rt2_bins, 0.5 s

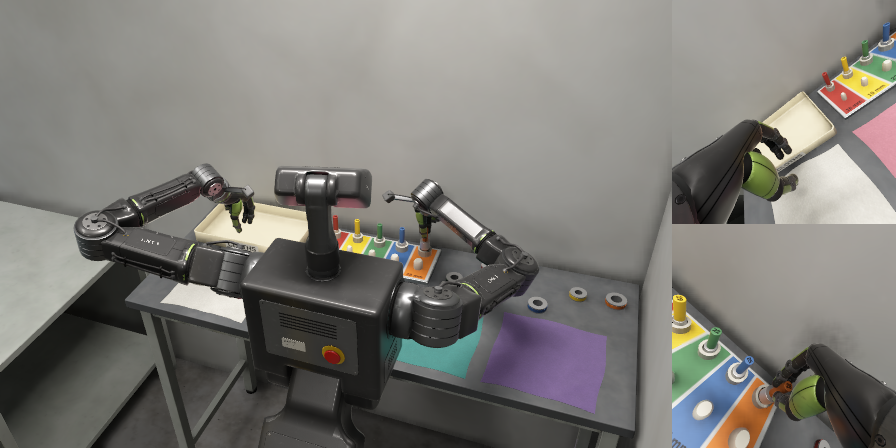R 586 -59 91, 4 0 -100, 99 14 4, 5, tips 15 34 124, 24 52 126, 6 57 125, -10 43 56, -22 41 51. L 378 396 161, 0 0 -100, -100 1 0, 29, tips 15 -25 125, 24 -68 125, 6 -69 126, -10 -40 66, -21 -39 60. Base. Camera -885 -416 1172, 76 32 -57, 36 -93 -5

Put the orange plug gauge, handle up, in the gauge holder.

0 128 128 122 128 128 128 255 128 128 128 128 128 128 128 128 128 128 128 128 128 128 128 128 128 128 128 128 128 178 128 128 128 128 128 128 128 128 128 128 128 128 128 128 128 128 128 128
